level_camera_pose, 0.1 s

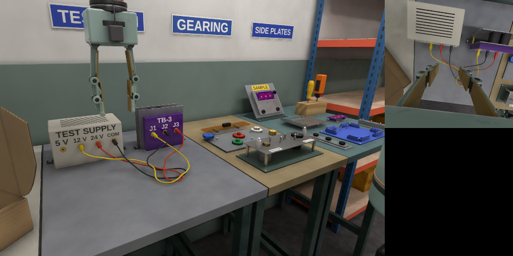R -213 153 662, -1 100 1, 86 1 51, 70. Base. Camera 355, 0 31 95, 100 -1 0
R447538415499600501586501551070 B500500500

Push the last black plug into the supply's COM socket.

R447536414500600500586500551070
